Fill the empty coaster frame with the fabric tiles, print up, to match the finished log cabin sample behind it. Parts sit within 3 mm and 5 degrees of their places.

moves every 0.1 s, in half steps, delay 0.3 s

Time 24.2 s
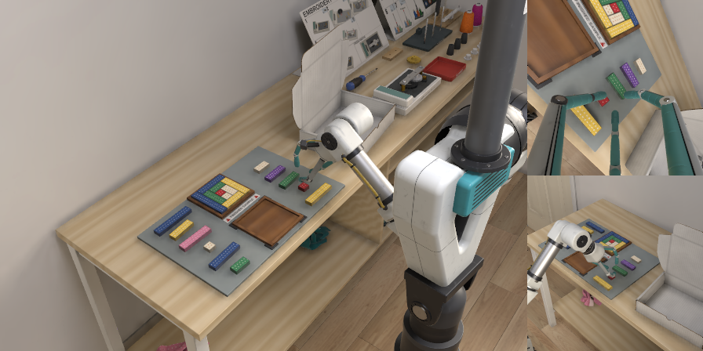C539 R513756571459583539529472591039t500474700i522513700m478513700e588745482

hold
R499496494
R499494494
hold
R499496496
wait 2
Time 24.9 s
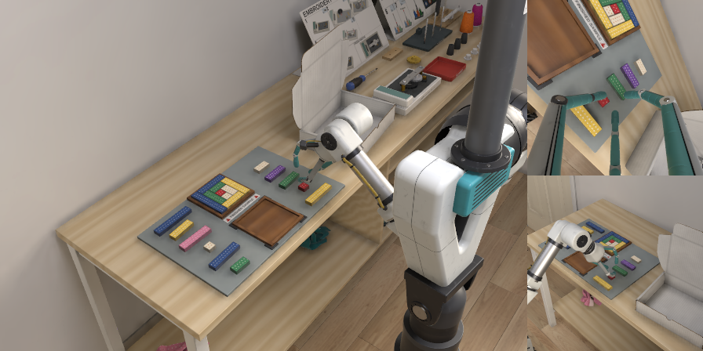C539 R512756570459583538529472591039t500474700i522513700m478513700e588745482

R500510498
R498524498500498500500
R498536498
R496540499
R498538498
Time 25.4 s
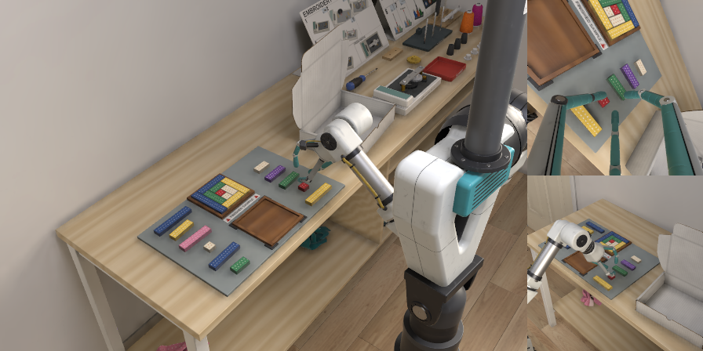C539 R512757570459583538529472591039t500474700i523513700m478513700e588745481

R500534498
R500524498
R500516498
hold
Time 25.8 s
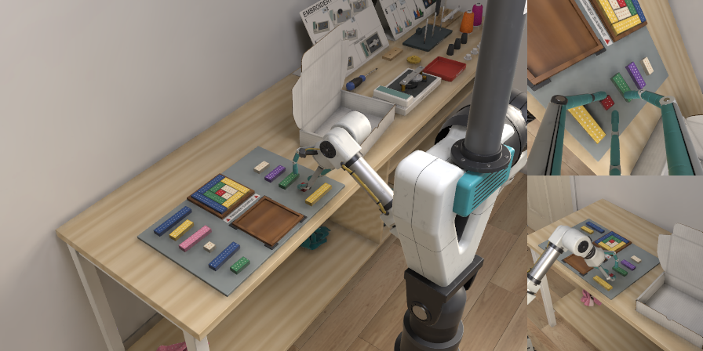C539 R512764570459583538528472592039t500474700i523513700m478513700e591746479

hold
hold
R500498498t500505500i496497500m504497500
R500494498
